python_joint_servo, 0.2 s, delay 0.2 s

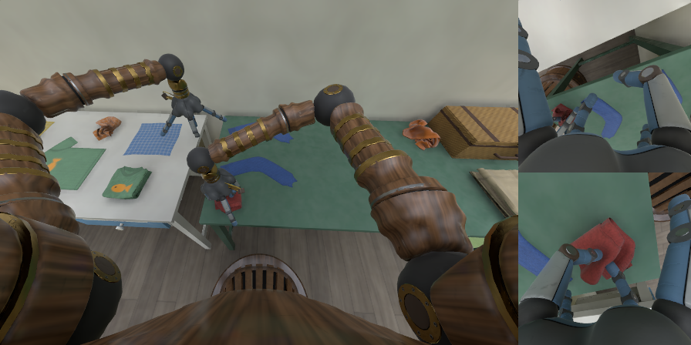R joints 0 86 -108 109 80 -81 0, 446 148 846, 5 -12 -99, -35 93 -13, 16, tips 0 -19 177, 130 0 169, 0 16 176, -130 0 169. L joints 49 92 -98 90 92 -82 -118, 747 313 964, 0 0 -100, 94 35 0, 51, tips 0 35 179, 146 0 157, 0 -35 179, -146 0 158. Torso joints 315. Base. Head 0 56. Camera 109 4 1547, 55 0 -83, 1 -100 0
right.servo_j([0.004, 1.507, -1.894, 1.896, 1.394, -1.421, -0.002])
right.gripper.move(0.016)
right.move_thumb(0.000, -0.019, 0.177)
right.move_index(0.130, 0.000, 0.169)
right.move_middle(0.000, 0.016, 0.176)
right.move_ring(-0.130, 0.000, 0.169)
left.servo_j([0.849, 1.612, -1.706, 1.577, 1.604, -1.433, -2.062])
left.gripper.move(0.051)
left.move_thumb(0.000, 0.035, 0.179)
left.move_index(0.146, 0.000, 0.157)
left.move_middle(0.000, -0.035, 0.179)
left.move_ring(-0.146, 0.000, 0.158)
torso.move(0.315)
base.move(0.000, 0.000, 0.000)
head.move(0.005, 0.979)

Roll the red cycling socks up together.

right.servo_j([0.035, 1.523, -1.870, 1.926, 1.413, -1.408, 0.002])
right.gripper.move(0.021)
right.move_thumb(0.000, -0.021, 0.178)
right.move_index(0.135, 0.000, 0.166)
right.move_middle(0.000, 0.019, 0.178)
right.move_ring(-0.135, 0.000, 0.167)
left.servo_j([0.848, 1.609, -1.708, 1.577, 1.601, -1.431, -2.061])
left.move_thumb(0.000, 0.036, 0.179)
left.move_index(0.146, 0.000, 0.158)
left.move_middle(0.000, -0.035, 0.178)
torso.move(0.317)
